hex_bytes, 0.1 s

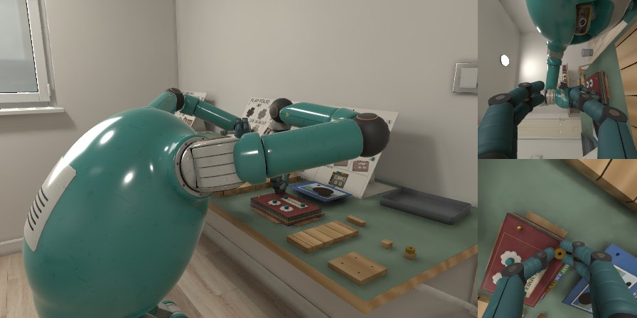R 123 333 999, -1 100 2, 43 -1 90, 7, tips 0 -12 145, 12 12 147, -12 13 146. L 17 204 1164, 1 -3 -100, 9 100 -3, 39, tips 0 29 146, 12 -28 146, -12 -28 147. Base. Camera 378, 0 24 97, 100 0 0

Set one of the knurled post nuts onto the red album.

800800800800800800FFF8007D381680080B80C80081C80B800800800800800800B11800800800800800800800800800800800800
